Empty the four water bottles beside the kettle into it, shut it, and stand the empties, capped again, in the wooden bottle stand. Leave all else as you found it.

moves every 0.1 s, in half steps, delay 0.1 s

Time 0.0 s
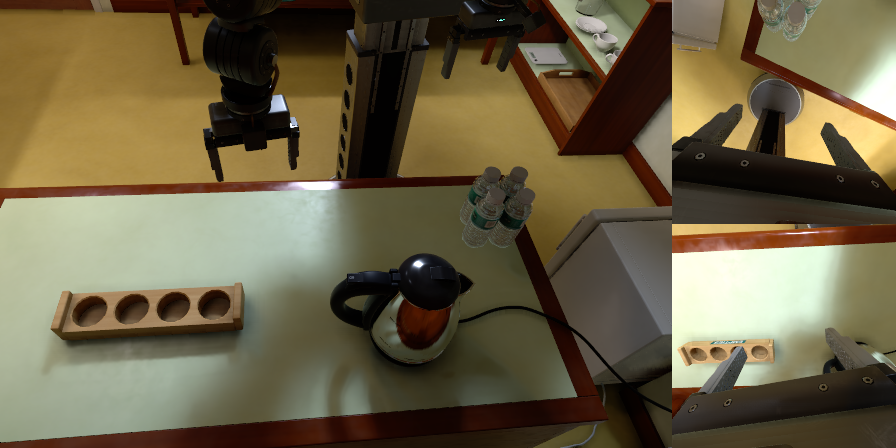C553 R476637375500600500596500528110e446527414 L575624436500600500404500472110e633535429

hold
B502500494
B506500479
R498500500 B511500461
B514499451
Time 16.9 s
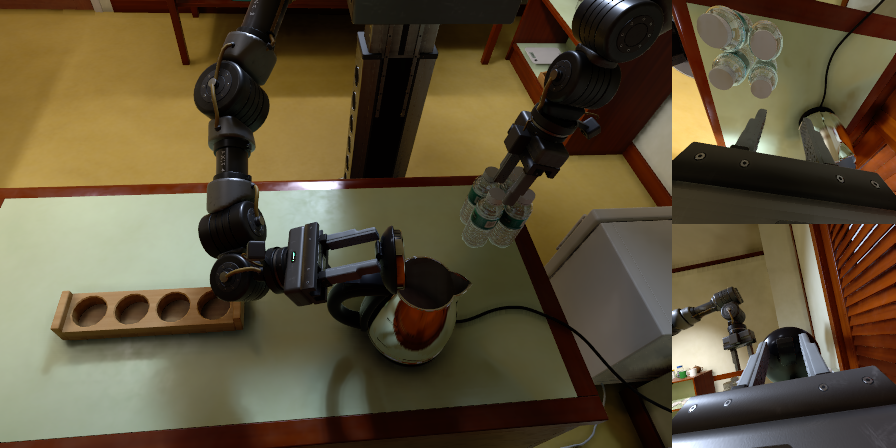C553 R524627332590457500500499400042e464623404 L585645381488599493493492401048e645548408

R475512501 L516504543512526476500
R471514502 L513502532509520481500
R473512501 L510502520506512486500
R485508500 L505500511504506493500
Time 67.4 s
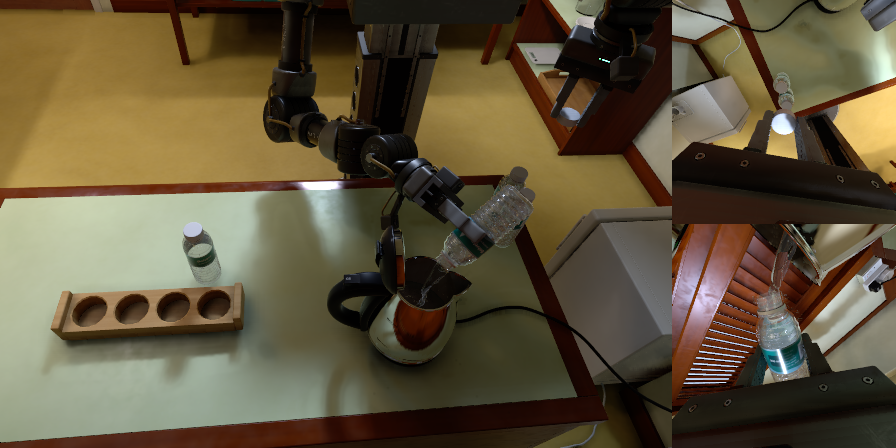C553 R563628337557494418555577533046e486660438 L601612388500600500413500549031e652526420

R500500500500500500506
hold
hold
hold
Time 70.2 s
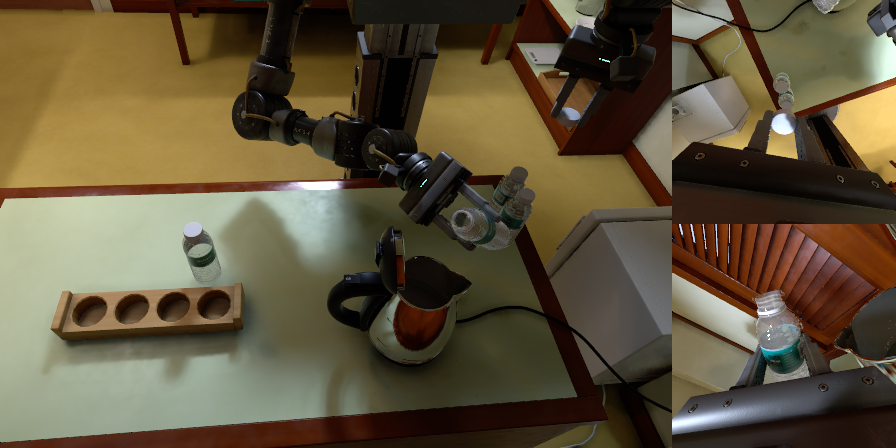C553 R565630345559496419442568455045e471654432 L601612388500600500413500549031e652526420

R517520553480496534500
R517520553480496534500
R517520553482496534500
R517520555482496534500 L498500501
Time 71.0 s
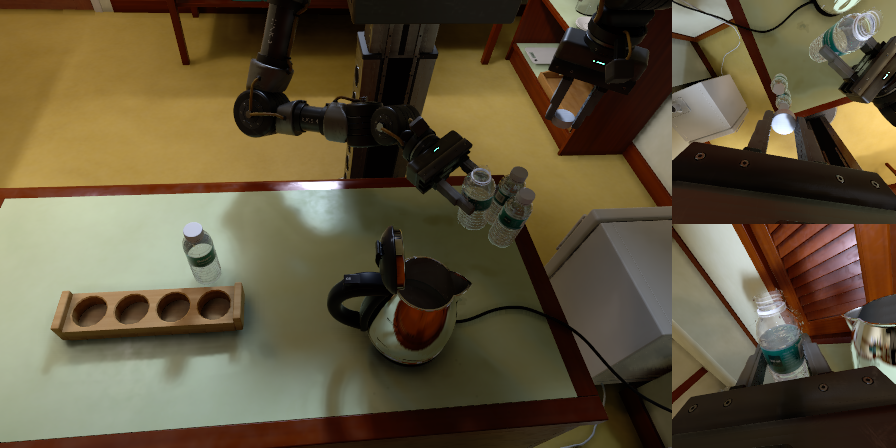C553 R573639369562506422422514439045e472659441 L594614386500600500409500541031e645529416

R510514537488498524500 L401530465500468500500e404528466
R506508523492498515500 L404528466498468501500e406526474
R503504512 L427520474498474501500e427522483
L452514484499484502500e453518488
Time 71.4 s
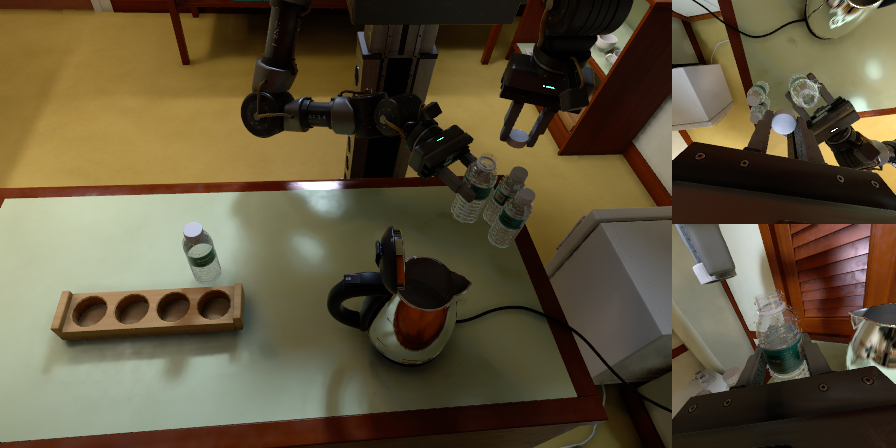C553 R574642375562509422422500438045e474661445 L575619379501600500402501519031e626534410

L479506491501492502500
L495502497
hold
hold
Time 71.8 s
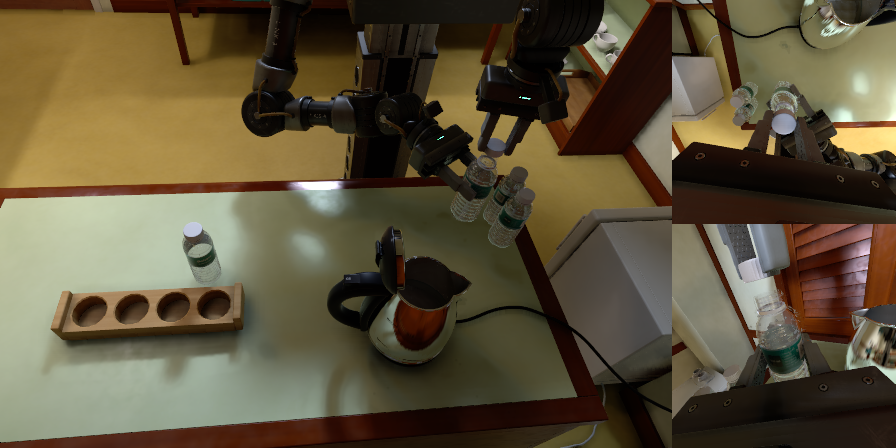C553 R574642375562509422422500438045e474661445 L572620378500600501401500516031e623536410

hold
L500504500
L499508498
L499514498
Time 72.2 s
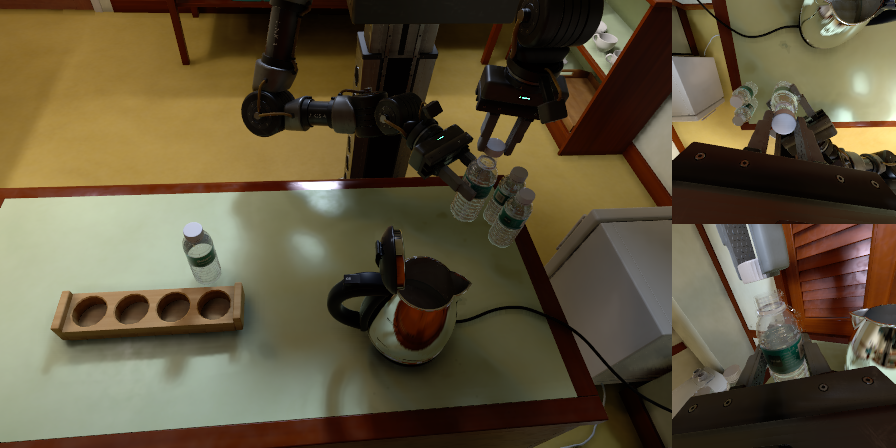C553 R574642375562509422422500438045e474661445 L572621378500600501401500516031e623536409

L500518500
L500520500
L500516500
L500510500
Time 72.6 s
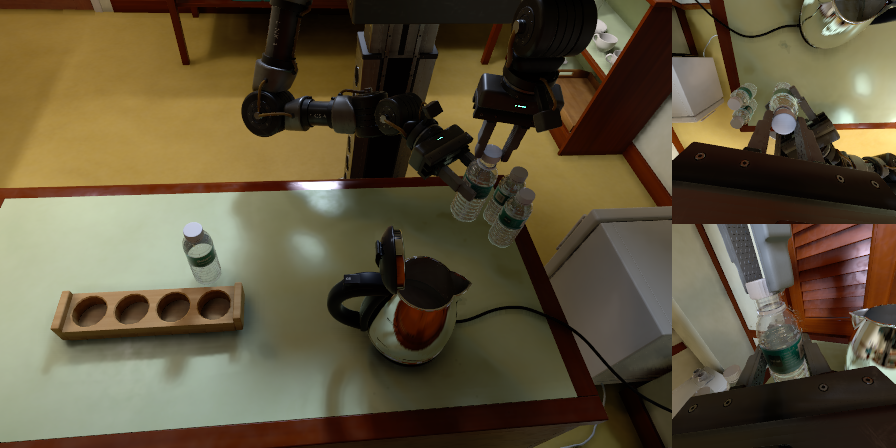C553 R574642375562509422422500438045e474661445 L572625377500600501401500516031e623539408

R500500500498498501500 L500506500498508501500
R502500499498494501500 L500504500498544501500
R502498501500490500500 L500502500498584501500e494482508
R502496501502488499500 L500502500500604500500
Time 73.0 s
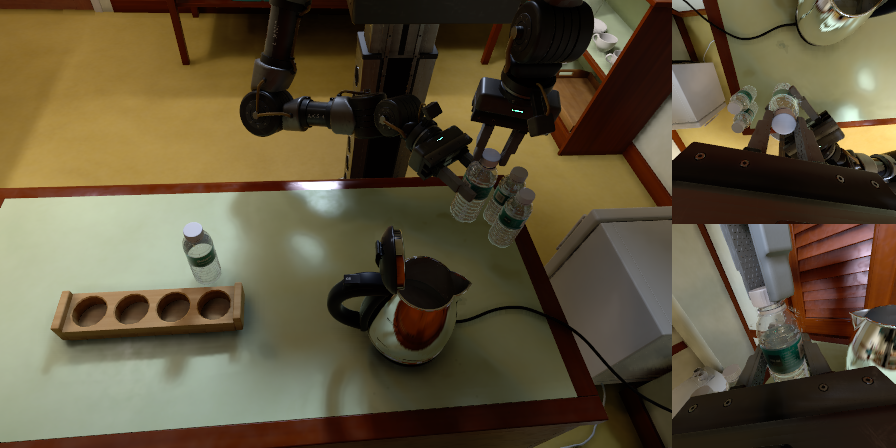C553 R574642375564508424424500436045e471660443 L572626377499600500407499537031e622537409

R501496504502488499500 L498502501500606500500
R501496502500488500500 L498502501498608501500e487474512
R501498502500486500500 L500502500498608501500
R502496501500486500500 L500502500498608501500
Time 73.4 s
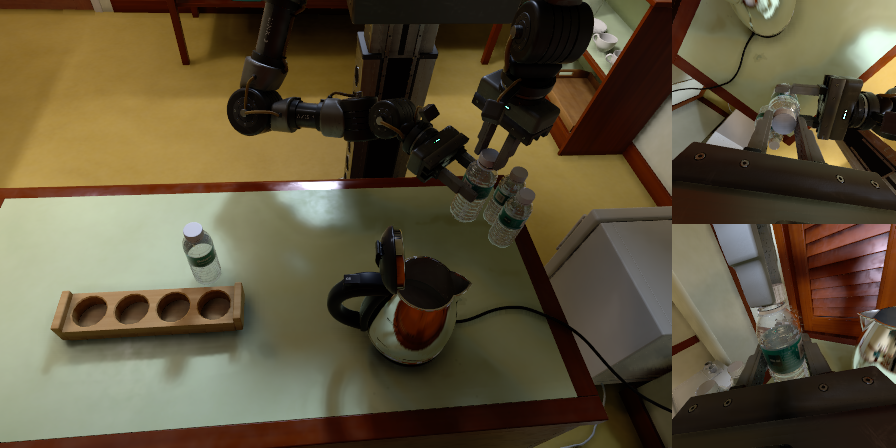C553 R575642375571509430429500429045e465655438 L572626377499600500461499592031e620532411

R501498502500488500500 L500502500500608500500e483478513
R501496502500488500500 L500502500500608500500
R501498504498488501500 L500502500498608501500
R501496504498488501500 L500502500498608499500
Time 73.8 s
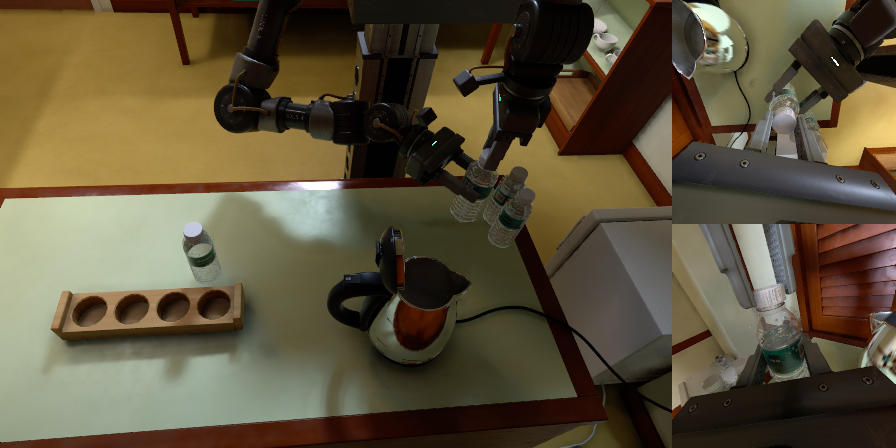C553 R575641375577509437436501423045e460651434 L572625377499600501538500593031e618528414

R501498504498488501500 L502502499498608499500e487492506
R501498504498486501500 L502502499500608500500e496502499
R501498502499486502500 L501504498500608500500
R502498501499488502500 L501504498499610498500e494502500
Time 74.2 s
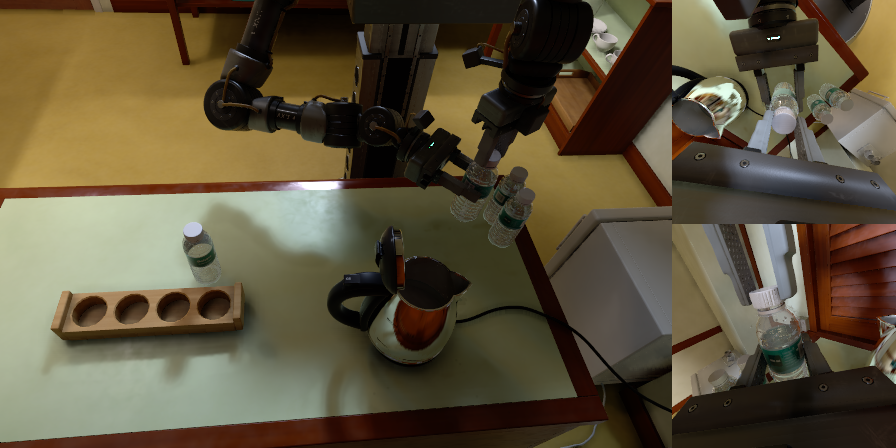C553 R575641375582509444444500417045e456647430 L572626378499600501593501538031e616526415

R501498504498488501500 L500502500498608499500e497506497
R501498504498486501500 L500502500498608501500
R501498504499486502500 L502502499500608500500e498502499
R501498504501488502500 L501502498499610498500
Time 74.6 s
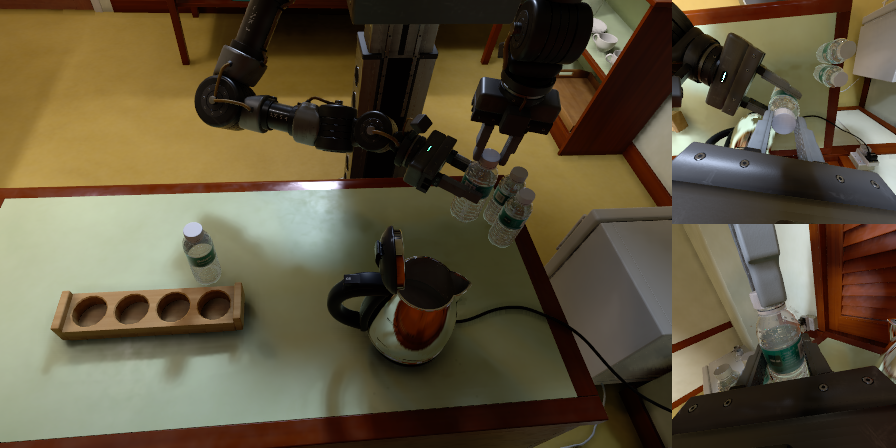C553 R575641376588509453453500412045e454643427 L572626378499600501587501451031e616526415

R501498502501488502500 L499502498498606501500e498502499
R501498504498488501500 L499502498498606501500e501506496
R501498504498488501500 L500502500498608501500e498504499
R503498503501486502500 L501502498498610501500e498502499
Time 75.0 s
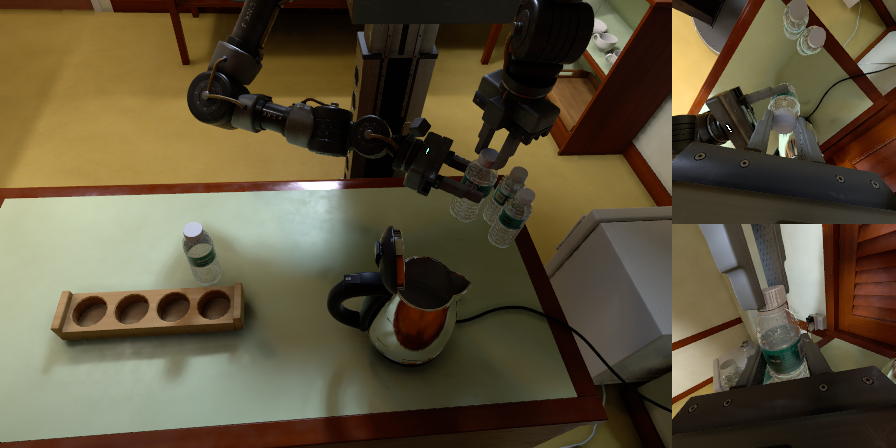C553 R575641376591509459459500409045e452640425 L572626378499600501536501407031e616526415

R501498502501486502500 L499502498498608501500e496502499
R501498502500488500500 L499502498498606501500e496502499
R501498502500488500500 L499502498498606501500e498502499
R501498502501488502500 L500502500498608501500e496500499
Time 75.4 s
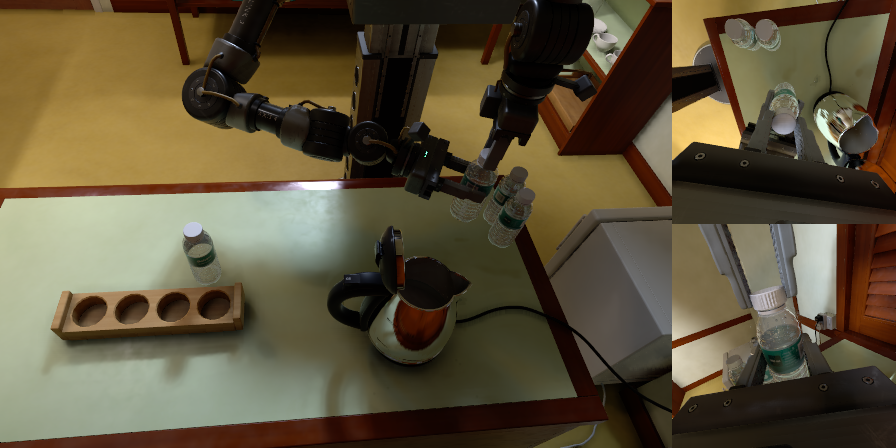C553 R576641376594509468468500405045e451637422 L572626378499600501459500409031e616526415

R501498502501488502500 L500502500498606501500
R502498501500490500500 L500502500498590501500
R501498502500492500500 L500502500499572498500
R501498504 L500502500499542498500
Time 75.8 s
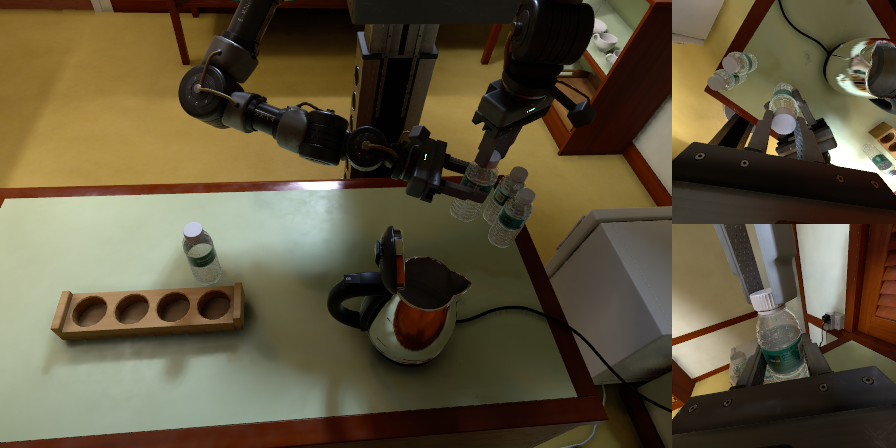C553 R576641377596509475474500403045e451635420 L572626377499600500410500456031e614524417

R501498502500494500500 L498502501500518500500
hold
hold
L499504502500506500517
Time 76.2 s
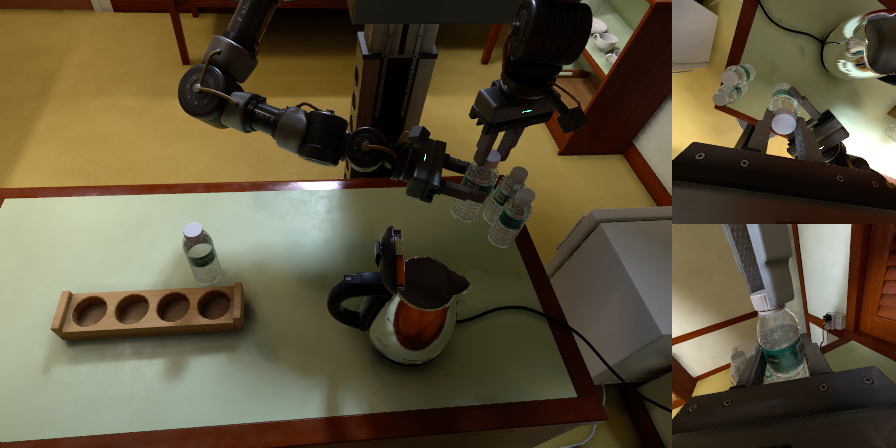C553 R576641377596510475475500403045e451635420 L572626377500600500406500466031e613524417

hold
hold
L500502500
hold
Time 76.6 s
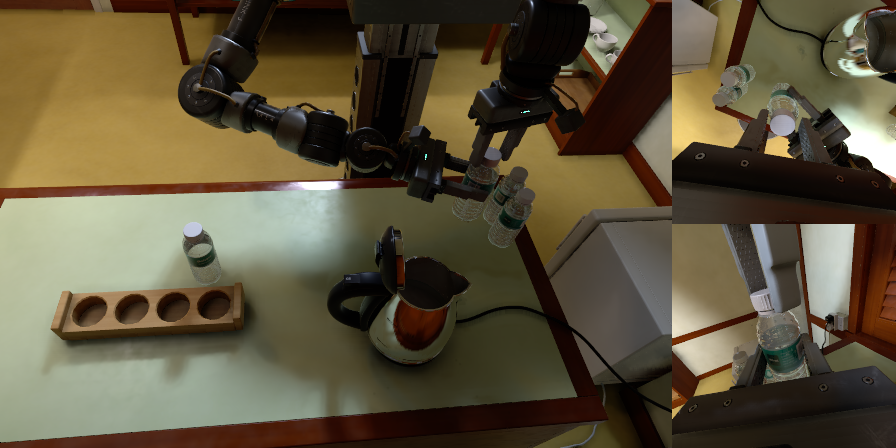C553 R576641377597509477477499403045e451634419 L572626378500600500405500468048e613524417

hold
L500494500
R501504502 L501476502
R498506501 L501458502
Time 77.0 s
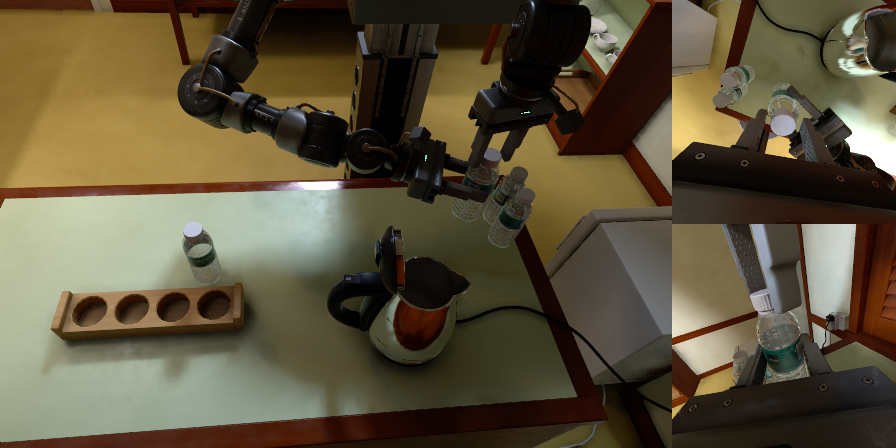C553 R576641377597509477477500403045e451634420 L572625377500600500405500469048e613523418

R487510499500504500500 L509470504
R470514496500508500500 L521496507500498500500
R442518491500516500500 L545528513500496500500
R415516486500524500500 L565552518500496500500
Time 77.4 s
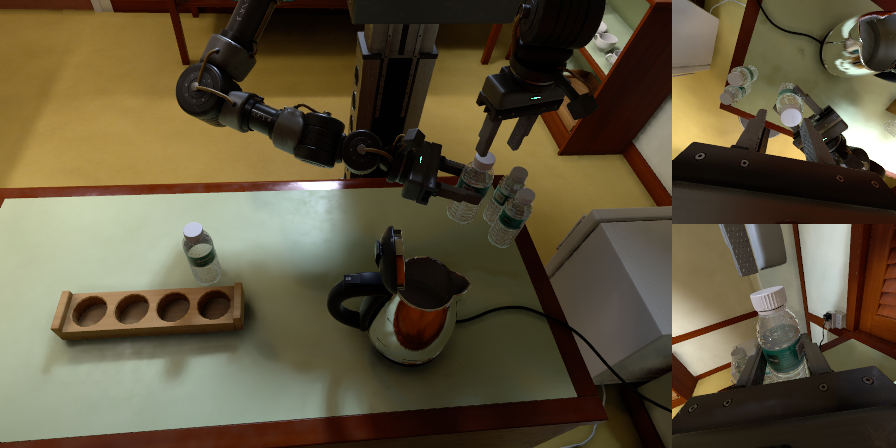C553 R571643376596509473473500404045e446635424 L575621379500600500405500468048e618521419

R400514484500528500500 L579566522500494500500
R392512484499530498500 L584570525498494501500e577536479
R392514484499530498500 L582570525498496501500e585548477
R391514482500530500500 L579568524500496500500e587560478
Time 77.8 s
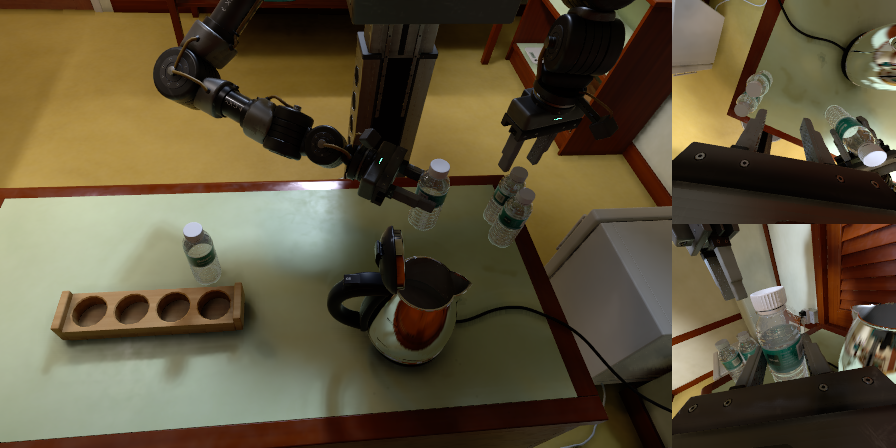C553 R547647373587509452452500412045e432633438 L593637384500600499407499464048e633528414

R391512480500530500500e444474553 L561554517500496500500e567548486
R391514482500530500500e450472551 L538534510
R388514485498530499500e454472552 L518516505499498498500
R386514485498530499500e461474548
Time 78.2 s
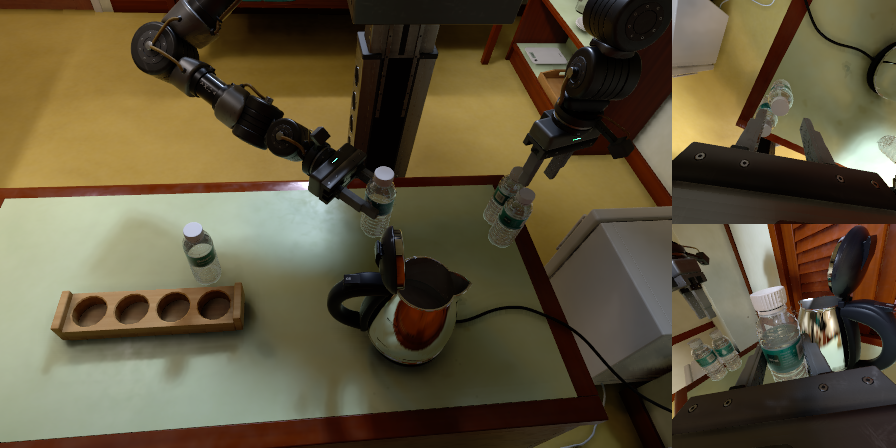C553 R526650369576510436436500423045e421627449 L603646386500600499407499462048e643535412

R388512483500530500500e465474545
R389512482500530500500e470474541 L502498499
R390514484500530500500
R390516484500530500500
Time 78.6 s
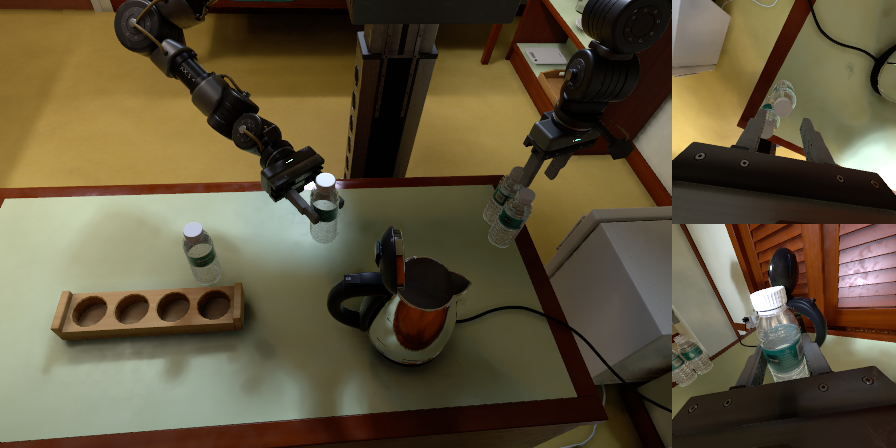C553 R502652366561509421421500439045e414621458 L603646386500600499408500462048e643535412

R394524483500528500500
R406532482498524501500 L498500501
R424552479498516501500
R447566479
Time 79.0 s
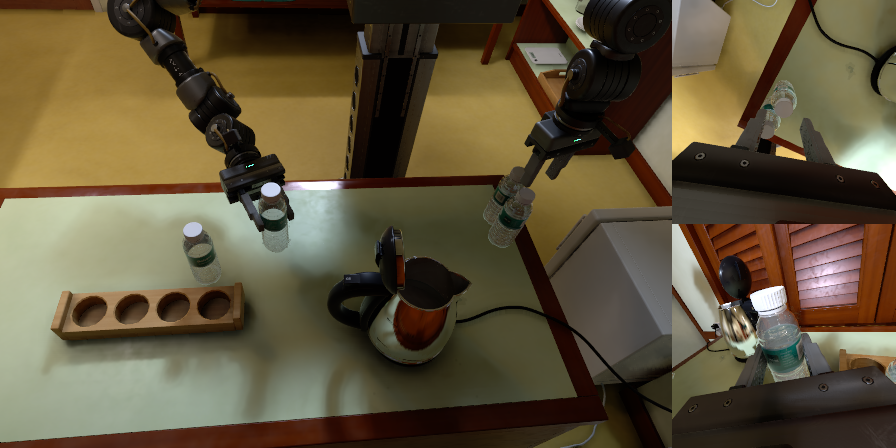C553 R480658362546509411411499454045e412620462 L603646386500600499408500462048e643535412

R468558482
R482540488502502499500
R493520496
hold
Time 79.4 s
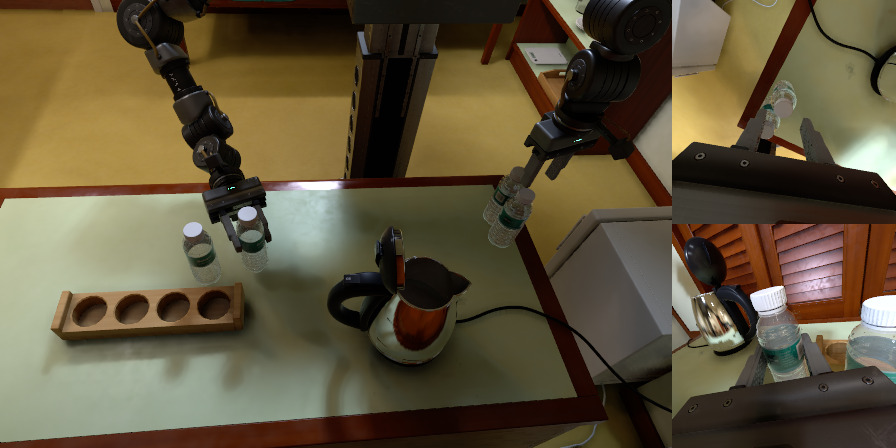C553 R474669359544509410410500456045e415625462 L603646386500600499408500462048e643535412

hold
hold
R500502500 L500514500e511522493
R500508500 L501530502e515542486
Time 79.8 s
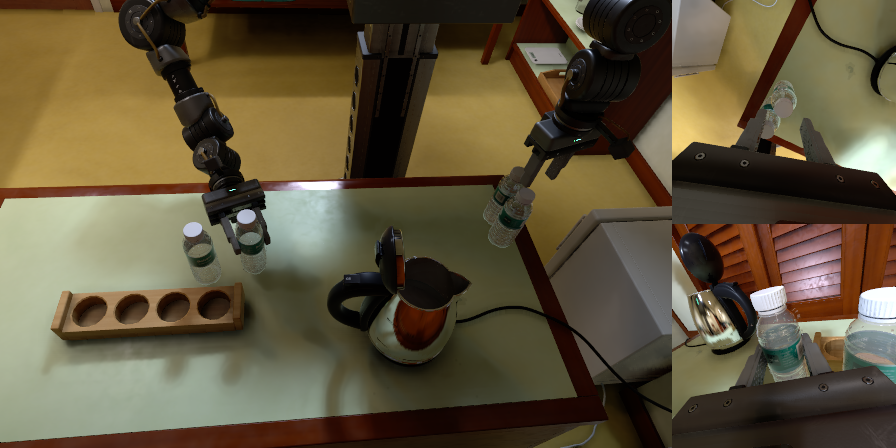C553 R474669359544509410410500456045e415625462 L603646386500600499408500462048e644536412

R502516499 L501548502502500501500
R502520499 L501556502
R500518500 L501546502
R500512500 L499528502
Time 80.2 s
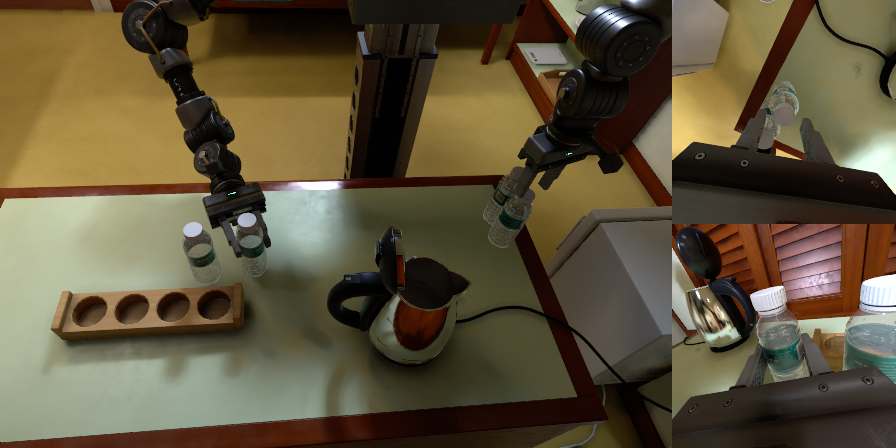C553 R474673359544509411410500456045e416627462 L603656387500600501408500462048e644546408

L499512502
hold
R500500500 L502500499
R500500500500500500523 L502500499500500500460
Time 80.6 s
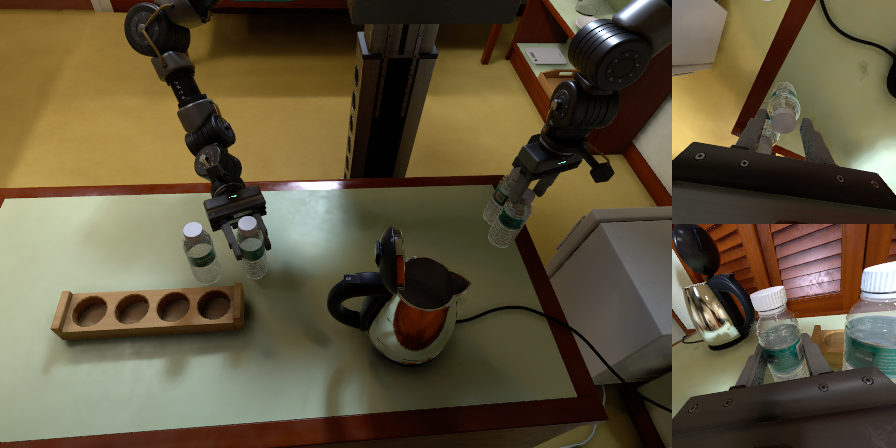C553 R474674359544509410410500456045e417628462 L603658387500600500408500462048e644547408

L502500499500500500460
L500500500500500500460
L500500500500500500460
L500500500500500500490
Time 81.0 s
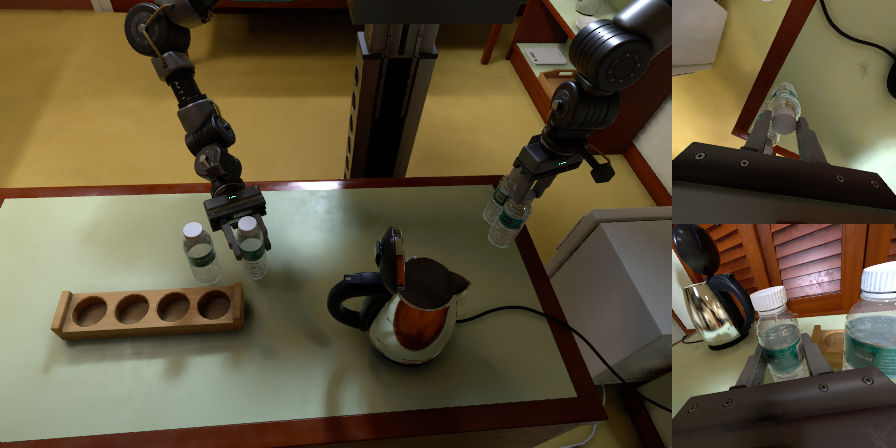C553 R474674359544509410410500456052e417628462 L603659387500600500407500462031e644547408

L500500500500500500490
L500500500500500500490
hold
hold
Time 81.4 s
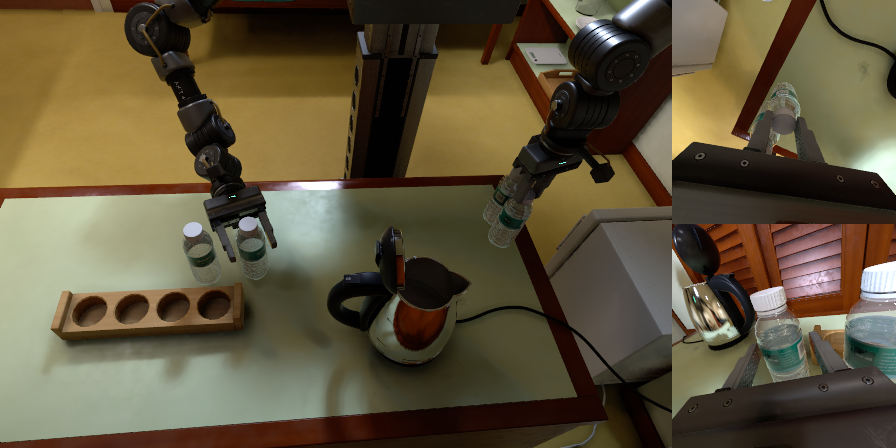C553 R474674359544509410410500456068e417628462 L603659387500600500407500462031e644547408

hold
hold
hold
hold
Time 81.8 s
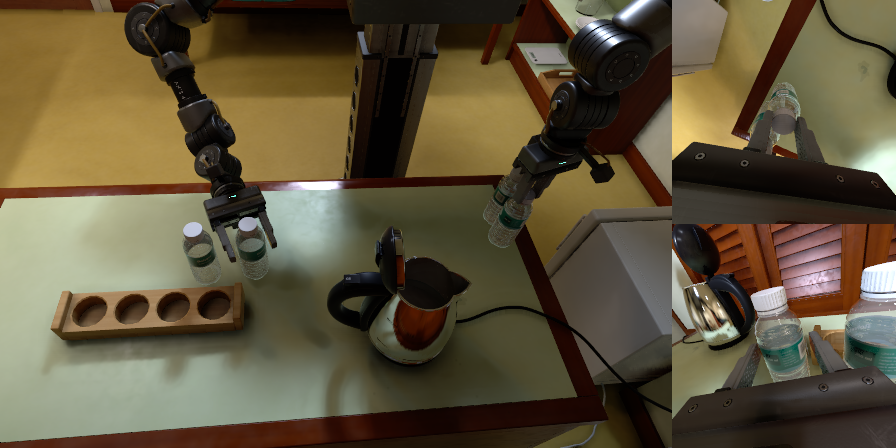C553 R474674359544509410410500456068e417628462 L603659387500600500407500462031e644547408

hold
hold
hold
R499486502 L499490498
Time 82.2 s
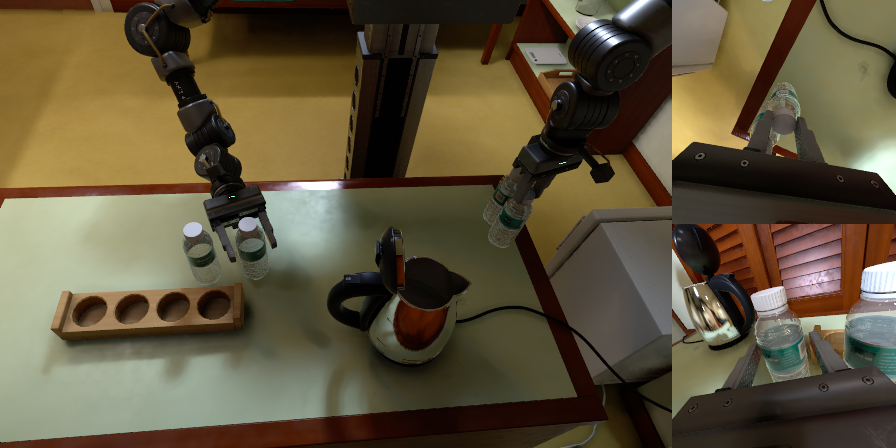C553 R474674359544509410410500456068e417628462 L603659387500600500407500462031e644547408

R498466507 L498480494
R495438512 L487460489
R494416516 L471444485500502500500
R492402517 L448432483500504500500
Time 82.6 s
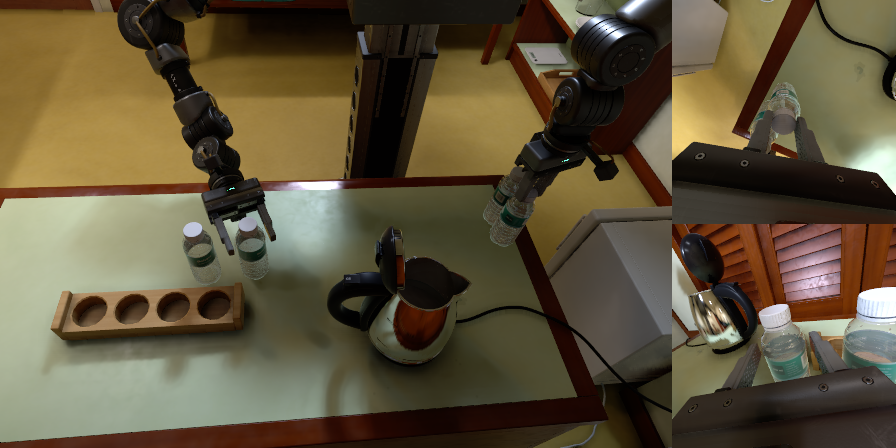C553 R473664361544509410410500456068e411619463 L601653385500600501407500462031e642542409

R498402517499498498496 L431426482500506500500
R521418515499490498500 L422424480498506501500
R546442516500482500500 L421426482498506501500
R575466515498474501500 L425428483500506500500
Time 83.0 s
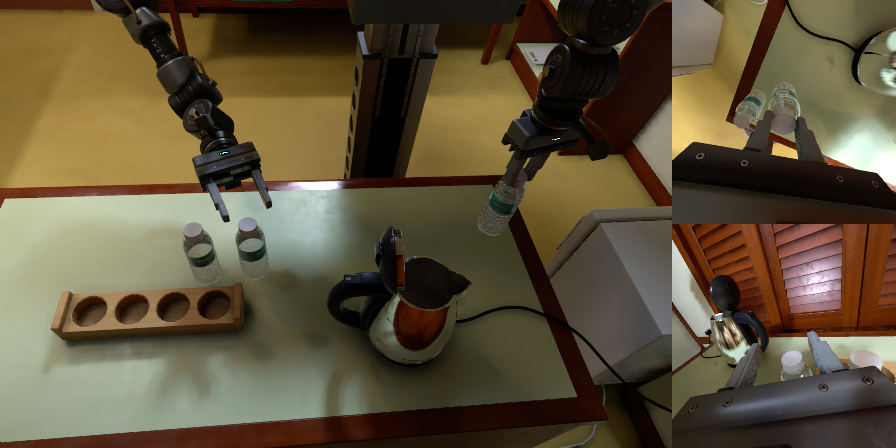C553 R475646364547509412412500452064e406606463 L587638381500600500406500466031e630534411

R595482515498466501500 L429432484
R604492515500462500500 L447450488500504500500
R604494515500462500500 L467468492
R609494518500462500500e524528458 L484484496
